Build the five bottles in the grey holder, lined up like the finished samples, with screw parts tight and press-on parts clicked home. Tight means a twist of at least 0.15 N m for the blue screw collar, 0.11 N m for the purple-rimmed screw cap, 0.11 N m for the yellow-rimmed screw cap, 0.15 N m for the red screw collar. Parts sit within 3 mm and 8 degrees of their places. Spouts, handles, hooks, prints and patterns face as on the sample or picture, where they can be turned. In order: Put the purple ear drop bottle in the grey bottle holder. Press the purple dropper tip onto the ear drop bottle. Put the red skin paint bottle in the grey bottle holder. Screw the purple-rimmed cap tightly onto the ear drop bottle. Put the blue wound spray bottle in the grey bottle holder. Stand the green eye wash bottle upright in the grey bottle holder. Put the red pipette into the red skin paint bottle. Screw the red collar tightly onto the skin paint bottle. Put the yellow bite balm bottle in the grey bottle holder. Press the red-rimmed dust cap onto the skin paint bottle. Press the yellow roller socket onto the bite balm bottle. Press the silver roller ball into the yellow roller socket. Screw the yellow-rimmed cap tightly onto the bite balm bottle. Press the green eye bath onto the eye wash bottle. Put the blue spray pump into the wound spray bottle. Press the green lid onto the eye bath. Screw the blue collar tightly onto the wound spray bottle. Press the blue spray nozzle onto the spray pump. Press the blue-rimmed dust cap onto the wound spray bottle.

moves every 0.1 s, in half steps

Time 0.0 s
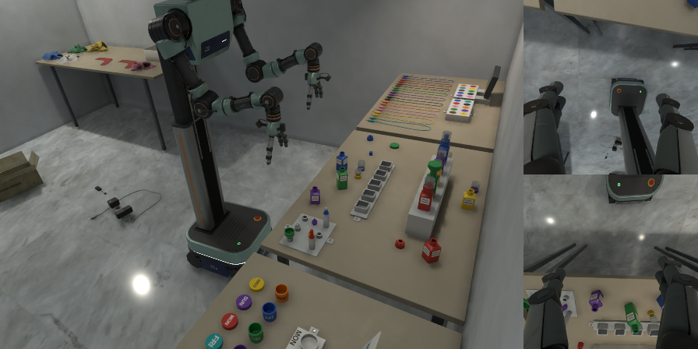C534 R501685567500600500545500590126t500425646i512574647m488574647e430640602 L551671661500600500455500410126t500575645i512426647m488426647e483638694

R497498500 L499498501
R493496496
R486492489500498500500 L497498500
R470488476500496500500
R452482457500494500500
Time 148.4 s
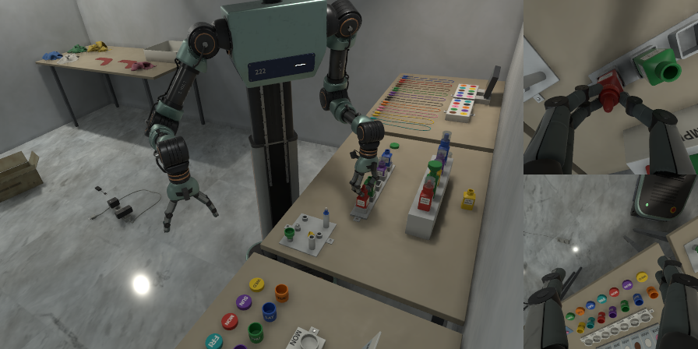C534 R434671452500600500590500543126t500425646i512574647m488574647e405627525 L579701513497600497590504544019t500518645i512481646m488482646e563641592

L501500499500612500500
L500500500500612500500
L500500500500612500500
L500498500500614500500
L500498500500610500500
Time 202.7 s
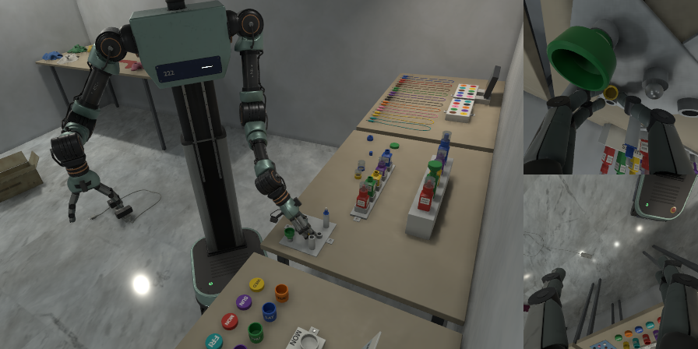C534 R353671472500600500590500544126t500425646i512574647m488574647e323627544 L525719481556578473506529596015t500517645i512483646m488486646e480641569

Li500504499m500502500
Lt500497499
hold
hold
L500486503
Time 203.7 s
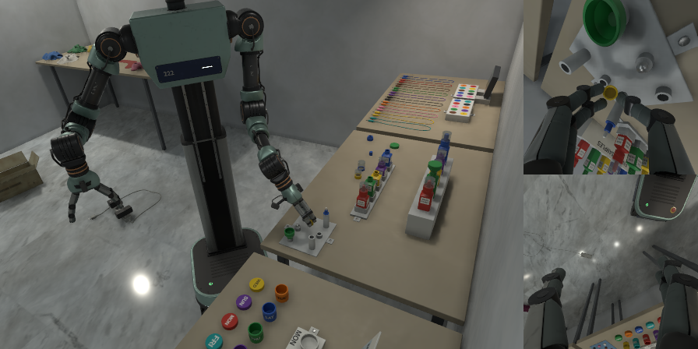C534 R353671472500600500590500544126t500425646i512574647m488574647e323627544 L526710490548583471473545585013t500516645i512483647m488488646e481643583

L517502576462430549500t500494498
L528506568465428549500i500507498m500503499
L547510550469428551500t500493497i500508497m500503499
L564510530473426552500t500496499i500506499m500499500
L575510510477426551500t500497499i500505498
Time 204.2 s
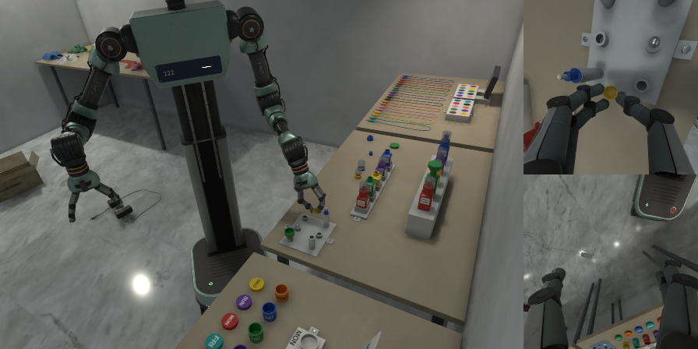C534 R353671472500600500590500544126t500425646i512574647m488574647e323627544 L535712505526591469412536530011t500515645i512483647m488491645e500642599

L579510495480430548500i500506498m500499500
L576512489484440541500t500495498i500507498
L561518490491456531500t500494498m500502500
L538522496496474518500t500495498i500506498m500501500
L517524500t500498499i500504499m500499501
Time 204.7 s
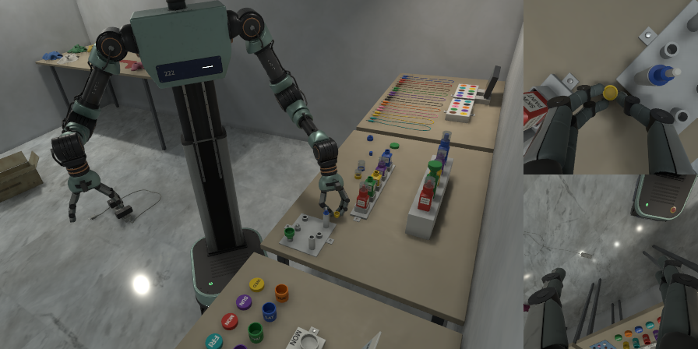C534 R353671472500600500590500544126t500425646i512574647m488574647e323627544 L552717503511594467402505482011t500515645i512483647m488490645e517637593

L503522503
L499516501
Lt500496499i500505499
L500502500
hold
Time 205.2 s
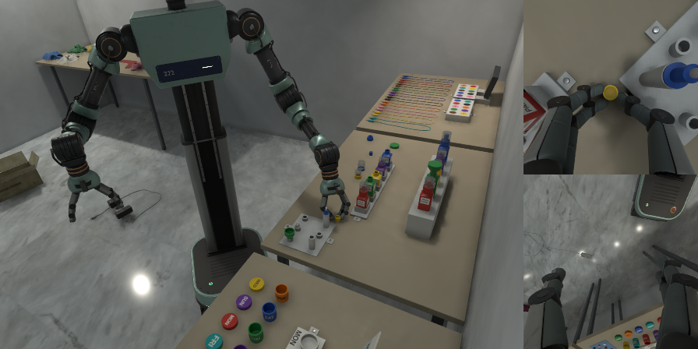C534 R353671472500600500590500544126t500425646i512574647m488574647e323627544 L552721503511594467402505481012t500516645i512483647m488489646e517637591

hold
hold
Lt500497499
L499498501
hold
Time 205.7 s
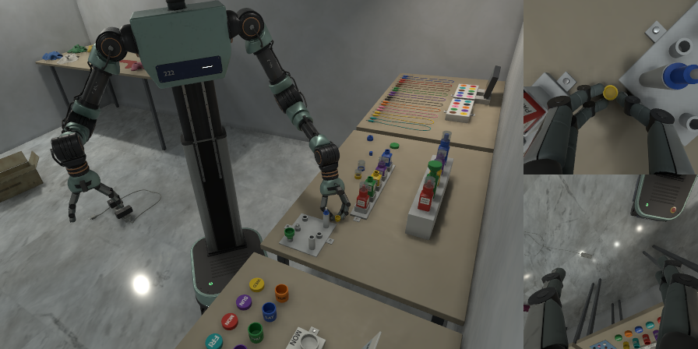C534 R353671472500600500590500544126t500425646i512574647m488574647e323627544 L552721503511594467402505481012t500516645i512483647m488489646e517637591

hold
Lt500498499
hold
hold
Lt500498500i500502499
Lt500499500i500499500
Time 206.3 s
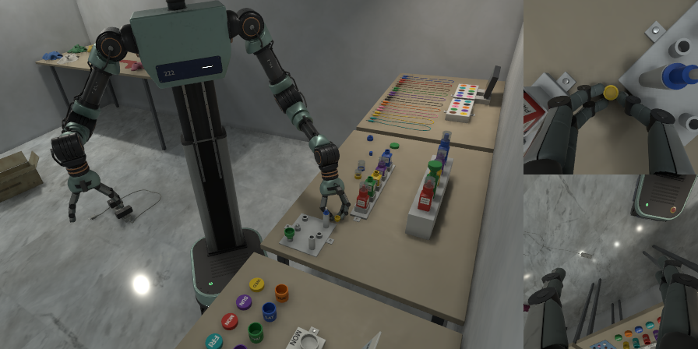C534 R353671472500600500590500544126t500425646i512574647m488574647e323627544 L552721503511594467402505481013t500517646i512483647m488489646e517637591

Lt500501500i500498500m500498500
Lt500503500i500497500m500497500
Lt500504500i500496500m500495500
Lt500505500i500495500m500492501
Li500497500m500492501
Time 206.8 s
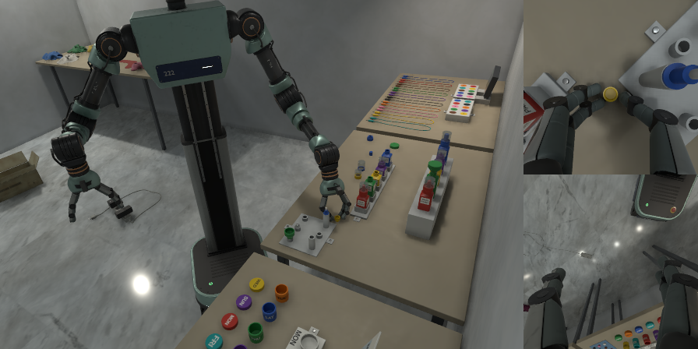C534 R353671472500600500590500544126t500425646i512574647m488574647e323627544 L552721503511594467402505481024t500521646i512478647m488483646e517637591

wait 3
Lm500499500
Li500501500
hold
hold
L497486506
L497474508503502500500
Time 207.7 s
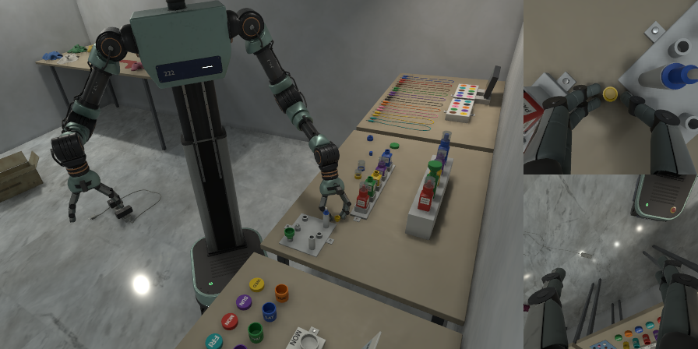C534 R353671472500600500590500544126t500425646i512574647m488574647e323627544 L552720503511594467402505481027t500523646i512478647m488478647e517637591

L497464506513508499500
L499464499527514499500
L501478490538520499500
L500492486542522500500
L499500487534516500500
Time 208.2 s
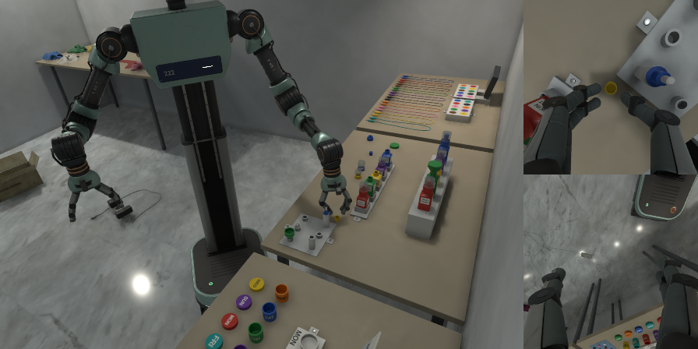C534 R353671472500600500590500544126t500425646i512574647m488574647e323627544 L552714502509599490400509497027t500523646i512478647m488478647e517636580

L499498490523512500500
hold
L500498503
hold
hold
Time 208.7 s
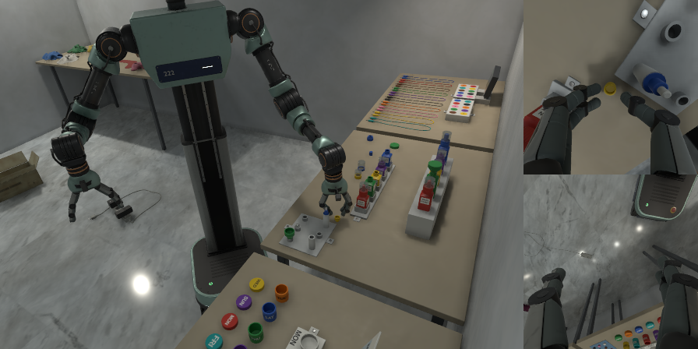C534 R353670472500600500590500544126t500425646i512574647m488574647e323627544 L552714501509600499400509503027t500523646i512478647m488478647e516635572

hold
hold
hold
L500504500
L500512500
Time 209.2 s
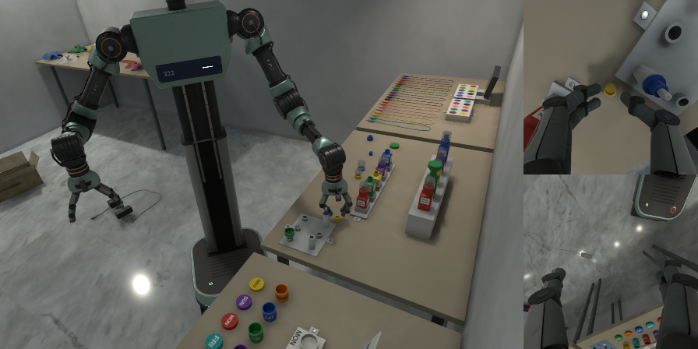C534 R353671472500600500590500544126t500425646i512574647m488574647e323627544 L552715501509600499400509503027t500523646i512478647m488478647e516635572

L500520500
L500526503t500496500i500505500m500504500
L500522503t500489500i500511500m500511500
L499514501t500491497i500507498m500507498
L499504501500500500500t500498500i500503500m500503500
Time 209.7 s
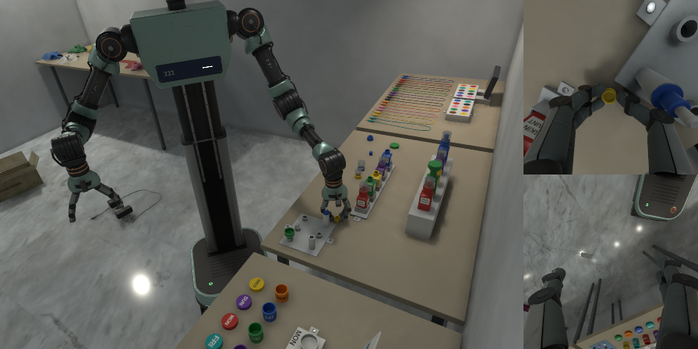C534 R353671472500600500590500544126t500425646i512574647m488574647e323627544 L552720501509600499400509503013t500515645i512485647m488485647e515635569

L500500503t500495498i500505498m500505498
Lt500481492i500516494m500515494
Lt500469483i500525488m500524489
Lt500467479i500527486m500526487
Lt500469480m500527487
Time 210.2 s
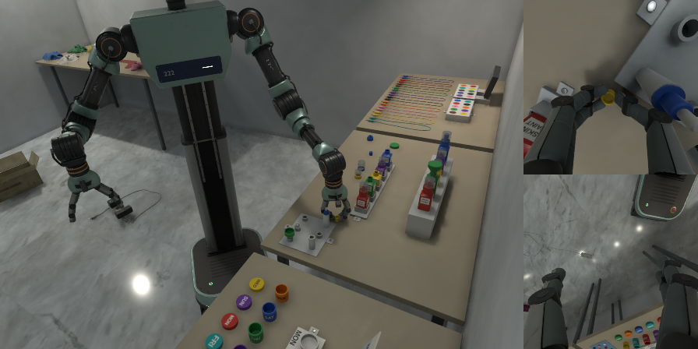C534 R353671472500600500590500544126t500425646i512574647m488574647e323627544 L552721501509600500400509503008t500512644i512488646m488486646e515635569

Li500525487
Lt500470481m500528486
L500496503t500473484i500523489m500527487
L501488504t500478488i500519491m500523489
L503478511500504500500t500480490i500517492m500521491
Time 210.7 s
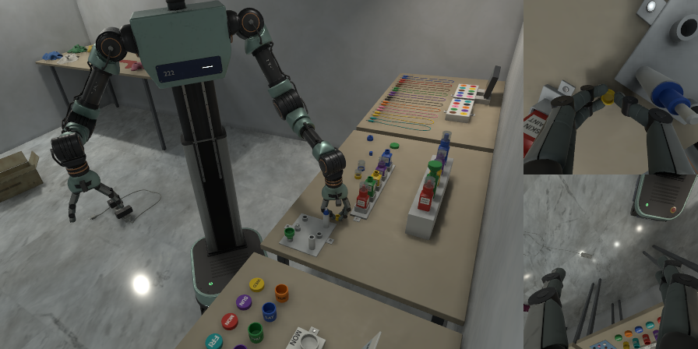C534 R353671472500600500590500544126t500425646i512574647m488574647e323627544 L552720501509600500400509503008t500512644i512488646m488485646e515635570

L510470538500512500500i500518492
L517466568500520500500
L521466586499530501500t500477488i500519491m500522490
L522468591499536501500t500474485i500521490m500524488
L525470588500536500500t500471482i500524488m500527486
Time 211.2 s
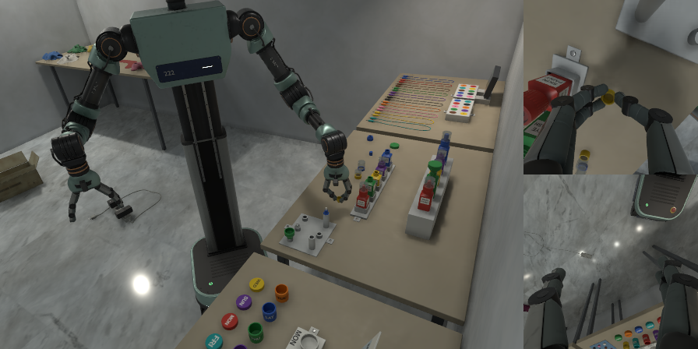C534 R353670472500600500590500544126t500425646i512574647m488574647e323627544 L557711520508600497404509527008t500512644i512488646m488486646e523634592

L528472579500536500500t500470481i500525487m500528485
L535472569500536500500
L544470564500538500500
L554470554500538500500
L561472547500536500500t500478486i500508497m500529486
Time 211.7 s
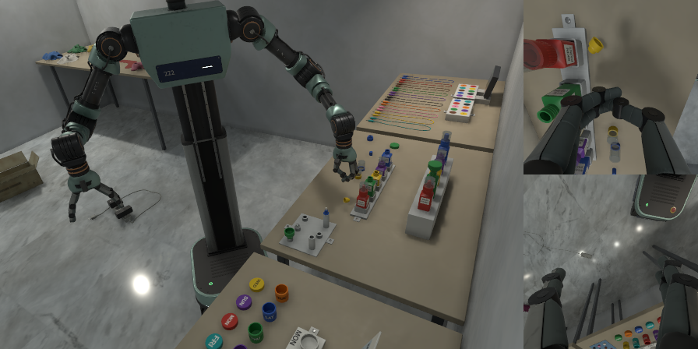C534 R353670472500600500590500544126t500425646i512574647m488574647e323627544 L567704536507600494417509556000t500496636i512506637m488497641e538620611

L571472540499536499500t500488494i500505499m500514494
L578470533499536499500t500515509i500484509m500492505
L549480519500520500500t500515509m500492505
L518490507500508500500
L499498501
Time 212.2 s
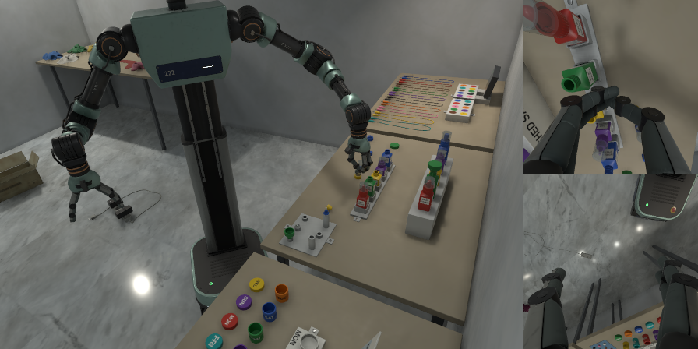C534 R353670472500600500590500544126t500425646i512574647m488574647e323627544 L581699542506600492433510573000t500500640i512503641m488491647e548607613

hold
Lt500514505i500484506m500497500
Lt500523505i500475506m500489500
Lt500524505i500474506m500489500
Lt500522504i500475506
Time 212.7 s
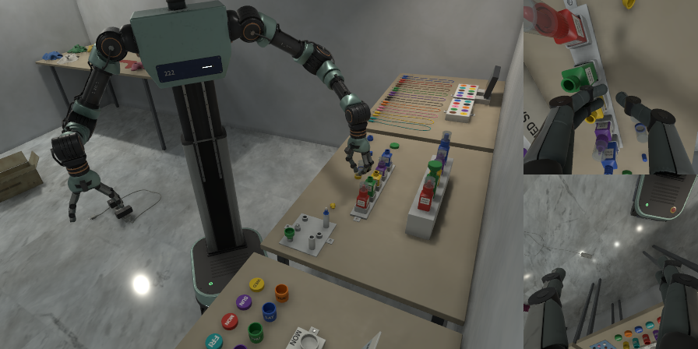C534 R353670472500600500590500544126t500425646i512574647m488574647e323627544 L581699543506600492433510573020t500519645i512483646m488481647e548608614

hold
Lt500502500i500496500
Li500499500
hold
Li500501500
hold
Lt500499501
Lt500499500
Lt500499500
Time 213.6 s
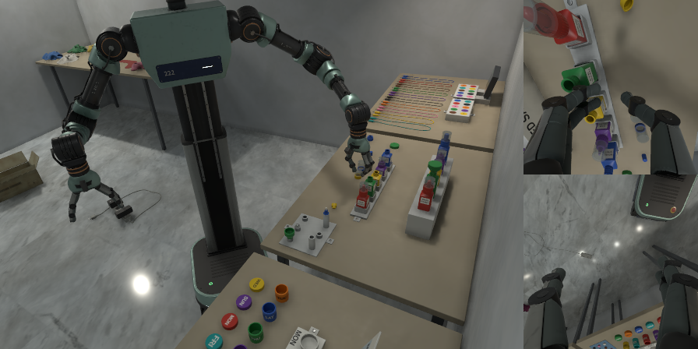C534 R353670472500600500590500544126t500425646i512574647m488574647e323627544 L581699542506599492433510573027t500523646i512478647m488479647e548608614

L499496501
hold
hold
hold
L490498499493498501500
L479502493484496504500
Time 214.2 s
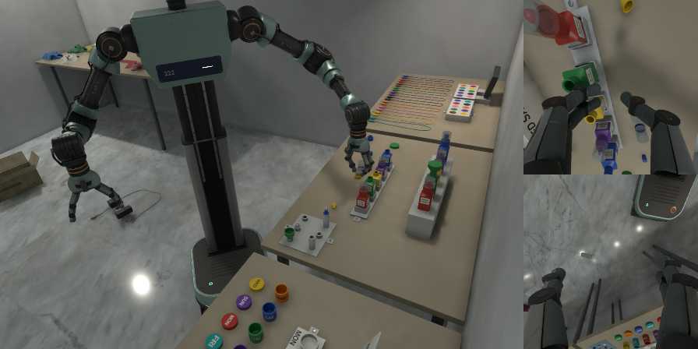C534 R353670472500600500590500544126t500425646i512574647m488574647e323627544 L580699542506599492432510573027t500523645i512478647m488479647e548607614

L462516487467490510500
L448528481453484515500
L451530481449484517500t500501500
L458526486450486518500
L462526487452486520500
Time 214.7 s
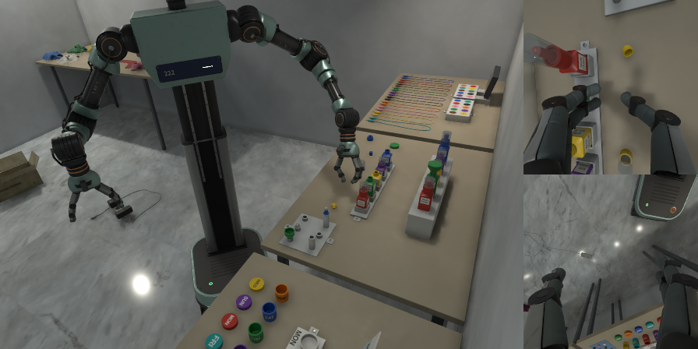C534 R353670472500600500590500544126t500425646i512574647m488574647e323627544 L570704537498591458423525559027t500523645i512478647m488479647e545607623

L468526487459486518500
L468526487463488517500
L468524487463492517500
L468524487463492517500
L465526484466492517500
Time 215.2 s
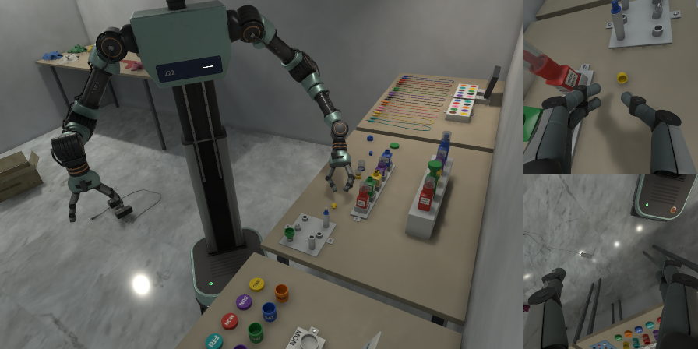C534 R353670472500600500590500544126t500425646i512574647m488574647e324627544 L560712532490566426412529538028t500524645i512478647m488479647e532619624

L463526483467494515500
L469520486477496511500
L480510491
L490504496
hold
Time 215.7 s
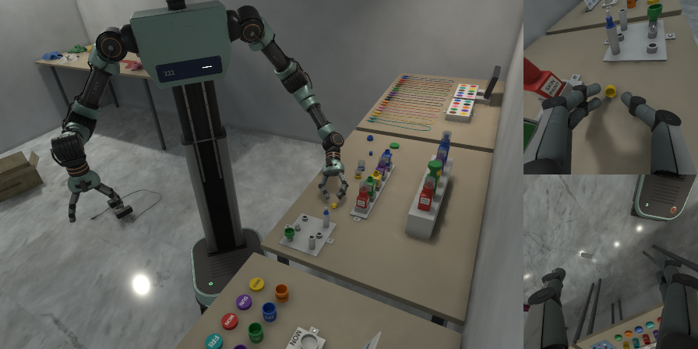C534 R353671472500600500590500544126t500425646i512574647m488574647e324627544 L553716528488553416409527530028t500524645i512478647m488479647e525627619

hold
L500498503
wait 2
L499500499
L500504494499502499500
L500510486
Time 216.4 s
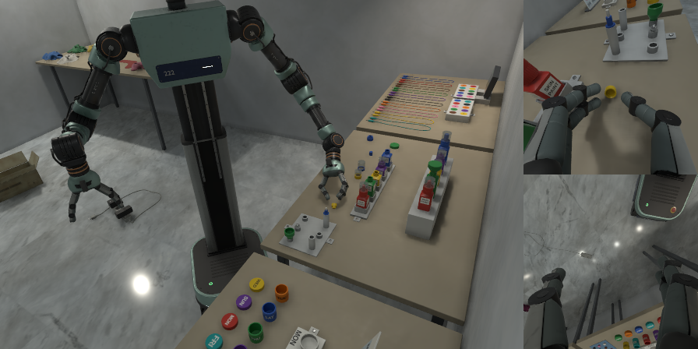C534 R353670472500600500590500544126t500425646i512574647m488574647e324627544 L554717528488553416409528531028t500524645i512478647m488479647e525628618

L497514480500502500500
L496512479
L496510482t500496500i500504500m500505500
L496508487t500495500i500505500m500506500
L499504493t500495500i500505500
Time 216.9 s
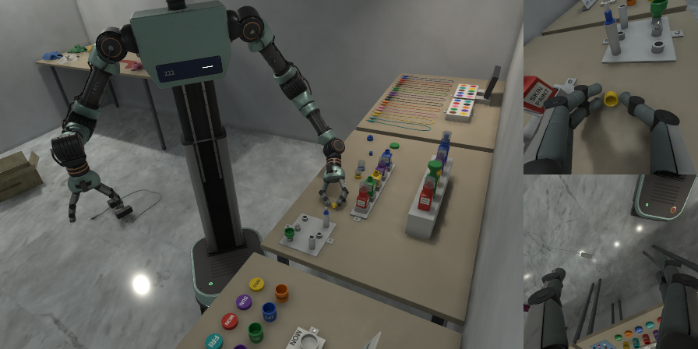C534 R353671472500600500590500544126t500425646i512574647m488574647e324627544 L553720523487553416409528532022t500521645i512481647m488482647e523631611

Lt500495500i500505500m500504500
Lt500497499i500502499m500503499
L499498501t500494498i500505498m500506498
Lt500491497i500506498m500508497
Lt500492497m500508497
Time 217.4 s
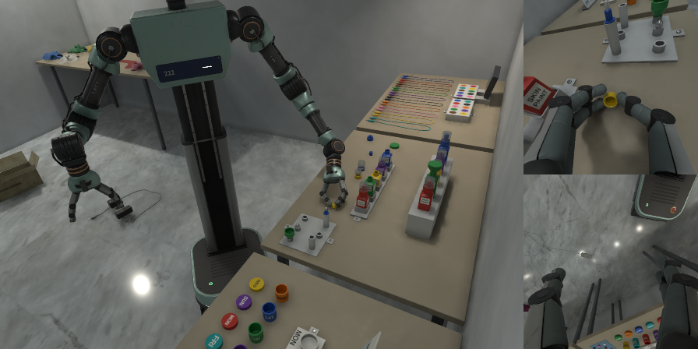C534 R353670472500600500590500544126t500425646i512574647m488574647e323627544 L553721522487553416409528532013t500516645i512487645m488485647e523632610

Lt500492497i500504499m500509497
Li500503499m500510496
hold
Lm500511497
L500488503
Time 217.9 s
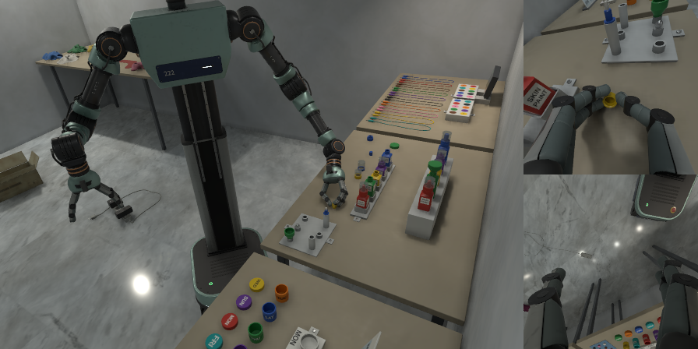C534 R353670472500600500590500544126t500425646i512574647m488574647e323627544 L553721522487553416409528532010t500515644i512491644m488484647e523632610

L501476504501502496500
L511478514509514477500
L518486524514530458500
L525490528521542445500
L525494528526550441500
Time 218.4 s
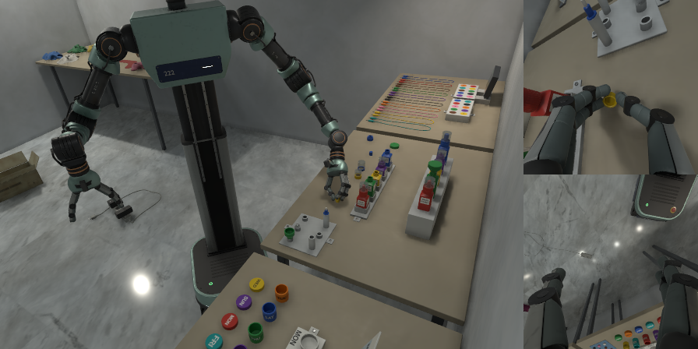C534 R353670472500600500590500544126t500425646i512574647m488574647e323627544 L557717527488567427433548556010t500515644i512492644m488484647e528626617

L524496527527554442500t500494498
L523496526527558445500
L521496524527564448500
L521498524528566452500t500494498m500510496
L521498524530568456500t500495498i500499500
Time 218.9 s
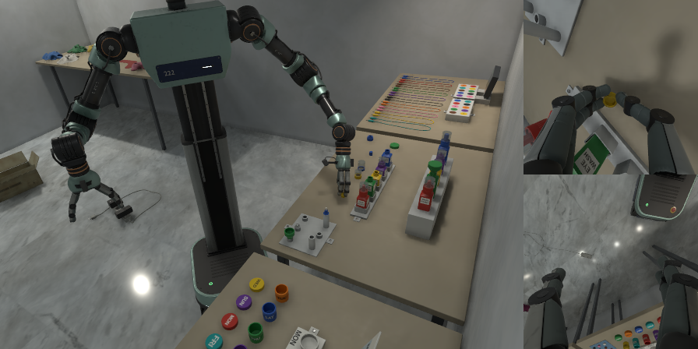C534 R353670472500600500590500544126t500425646i512574647m488574647e324627544 L563717534491588453501547588010t500515645i512492644m488485647e535620618

L521498524530570462500i500499501
L523498526530572468500m500509497
L523498526531572472500t500493498i500501500m500510496
L524498527531570477500
L525498528528564483500
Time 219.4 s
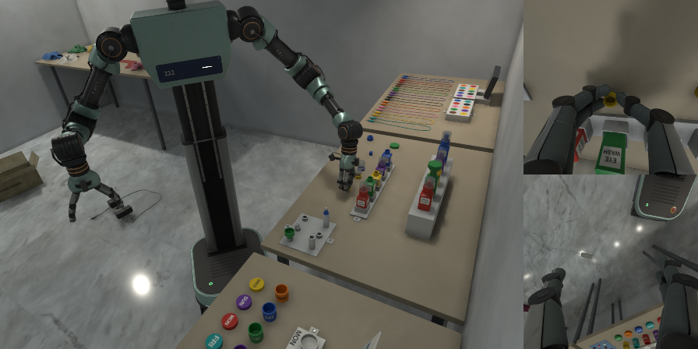C534 R353670472500600500590500544126t500425646i512574647m488574647e323627544 L570717541495599485566514574010t500516645i512492644m488485647e537621611

L524498527523554489500t500494498i500499500m500509497
L518500524518542493500t500496499i500498501m500507498
L513504518514530497500t500497499i500497501m500506498
L506510511510518499500t500498499
L503512506504508499500i500497501m500505498
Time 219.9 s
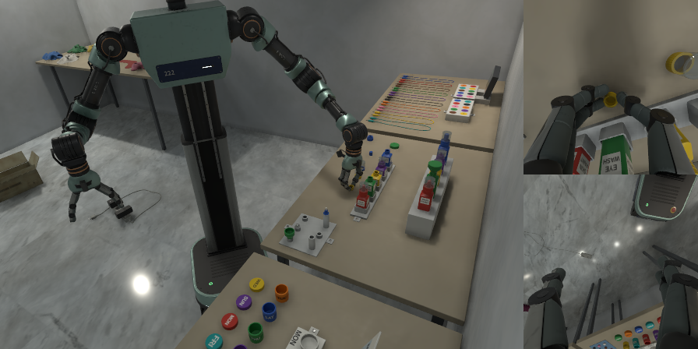C534 R353670472500600500590500544126t500425646i512574647m488574647e323627544 L574719546497600500586502552012t500517645i512489645m488485647e537623606

L500512503t500498500
L499508501t500496499i500500501m500506498
Lt500492497i500503499m500509497
Lm500508497
Lt500495498i500501499m500507498
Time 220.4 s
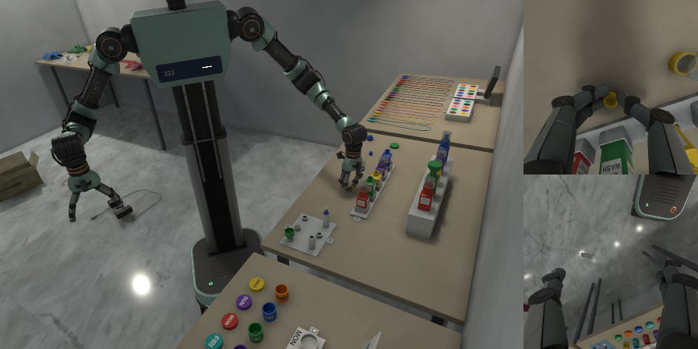C534 R353670472500600500590500544126t500425646i512574647m488574647e323627544 L574720546498600500586502551011t500516645i512490645m488485647e536624605

Lt500497499m500505498
Lt500499500m500502500
Lt500501500i500499501m500499500
Lt500502500i500497501m500498500
Lt500503500i500496501m500497500
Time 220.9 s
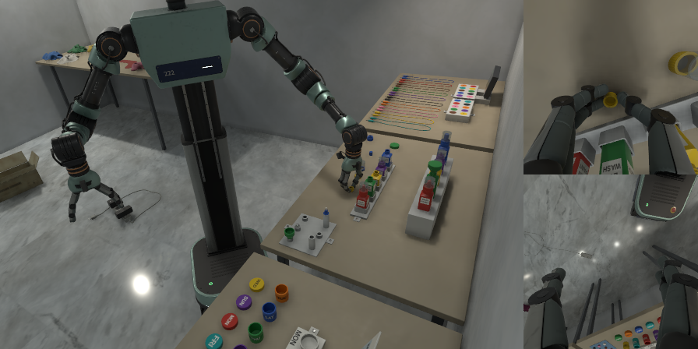C534 R353670472500600500590500544126t500425646i512574647m488574647e323627544 L574720546498600500586502552015t500518645i512488646m488483647e536624605

Lt500504500i500495500m500496500
Lt500505500i500492500m500495499
Li500493501
Lt500502500i500494501
Lm500499500
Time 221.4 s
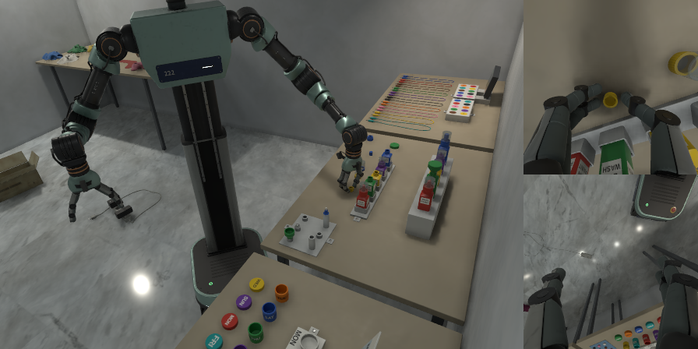C534 R353670472500600500590500544126t500425646i512574647m488574647e323627544 L574720546498600500586502552027t500523646i512479647m488478646e536624605

hold
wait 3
L501488501
L501476501
L500466503499496501500
L501462501497492503500
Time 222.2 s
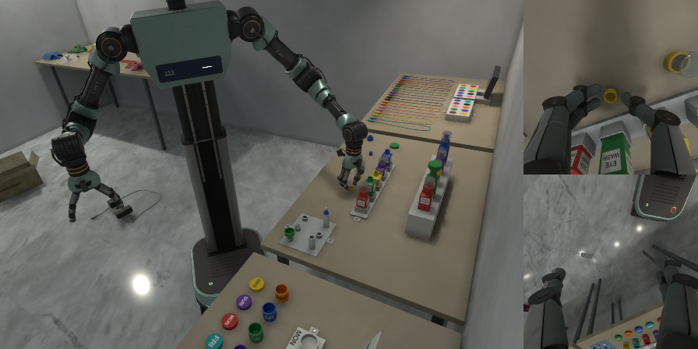C534 R353671472500600500590500544126t500425646i512574647m488574647e323627544 L574717546498600500585502552027t500523646i512479647m488478646e538622607

L503474500496484504500
L504490499496478504500
L503500500496478504500
L503502500496482504500
L501502501497488503500
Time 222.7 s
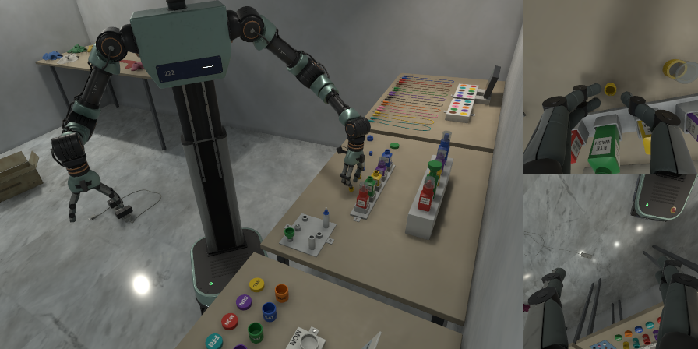C534 R353670472500600500590500544126t500425646i512574647m488574647e323627544 L575714546494600495575508566027t500523646i512479647m488478646e540619609

L500502500499492501500
hold
hold
hold
L500504500
L500512500
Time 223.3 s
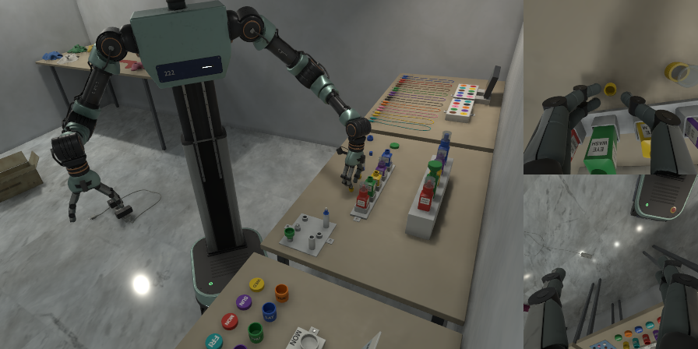C534 R353670472500600500590500544126t500425646i512574647m488574647e323627544 L575714546494600494573508568027t500523646i512479647m488478646e540620608

L499522501
L499526501t500496500i500504500m500504500
L499522501t500488500i500511500m500511500
L499512501t500496500i500502500m500502500
L499506501500498500500t500490497i500508498m500507498
